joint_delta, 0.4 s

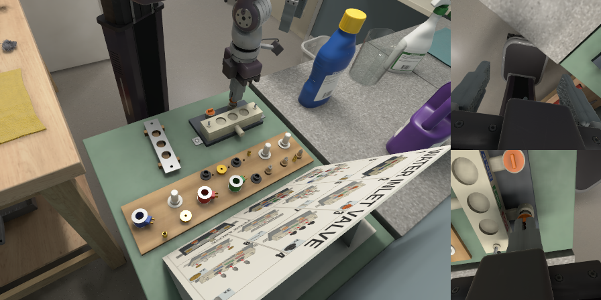R joints 1 31 41 99 1 9 116, 382 -194 61, 0 0 -100, -88 47 0, 3. L joints -22 29 14 107 0 30 22, 411 49 186, 0 0 -100, 0 -100 0, 94. Torso joints 835. Base. Camera 580 -714 536, -22 57 -79, 87 49 11

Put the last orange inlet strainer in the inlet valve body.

R501515502489500494499497 B500500500
